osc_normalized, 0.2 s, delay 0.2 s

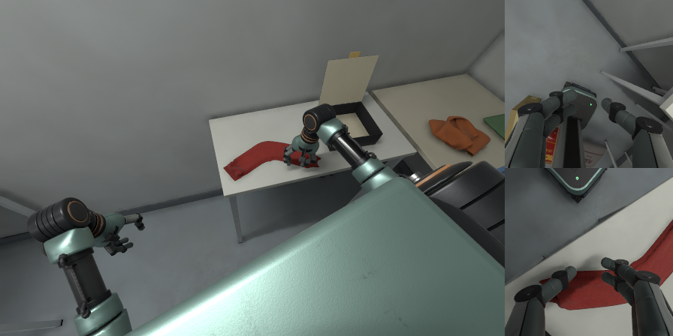R 439 -403 57, 7 9 -99, 68 72 11, 35, tips 0 -27 145, 12 26 147, -12 26 147. L 437 191 95, 7 -16 -98, 40 -90 18, 36, tips 0 27 146, 12 -25 147, -12 -26 147. Base. Head -29 57. Camera 114 -35 740, 47 -26 -84, -48 -88 0

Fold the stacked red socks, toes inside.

[0.025, -0.172, -0.068, -0.010, -0.001, -0.039, 0.44, 0.000, 0.000, 0.000, 0.000, 0.000, 0.000, 0.000, 0.000, 0.000, 0.000, 0.000, 0.000, 0.000, 0.000, 0.000, 0.44, 0.000, 0.000, 0.000, 0.000, 0.000, 0.000, 0.000, 0.000, 0.000, 0.000, 0.000, 0.000, 0.000, 0.000]
